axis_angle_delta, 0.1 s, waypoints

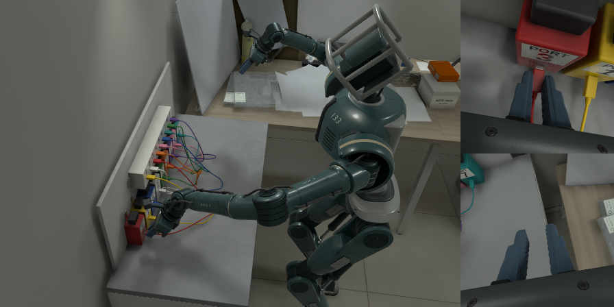R 461 -409 261, 57 -1 -82, 0 -100 1, 22. L 677 314 45, 57 0 -82, 1 -100 0, 12. Base. Camera 318 1189 1175, 9 -75 -65, -99 -13 2

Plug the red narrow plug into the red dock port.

right position: 0.1 0.0 0.0; rotation: 0.61 0.20 0.77 0.8
left position: 0.3 0.0 -0.1; rotation: 0.19 -0.15 0.97 0.8; gripper: 0.0
base: 0.0 0.0 0.0
